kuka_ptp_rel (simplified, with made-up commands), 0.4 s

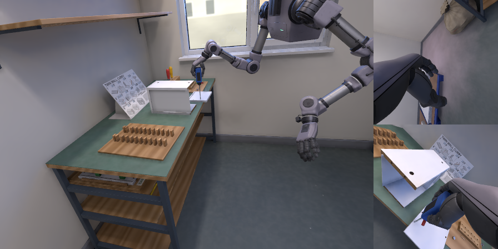R joints 11 3 114 -1 -88 7, 510 -294 1015, 1 0 -100, 99 -12 1, 36, tips 15 21 124, 23 72 125, 5 72 125, -13 71 121, -32 67 110. L joints -52 24 105 -39 -55 60, 109 502 816, -31 47 -83, -88 -48 6, 65, tips 15 -6 124, 24 -87 125, 5 -87 125, -14 -86 122, -36 -87 109. Torso joints 559. Base. Camera 640 1208 1417, 0 -88 -47, -99 6 -11

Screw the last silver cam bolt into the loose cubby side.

R: PTP_REL {A1 -0.26, A2 -1.07, A3 -0.46, A4 -2.32, A5 0.62, A6 1.69}
R: GRIP(20.9)
L: PTP_REL {A1 -0.06, A2 0.13, A3 0.02, A4 0.06, A5 -0.03, A6 0.08}
L: GRIP(65.2)
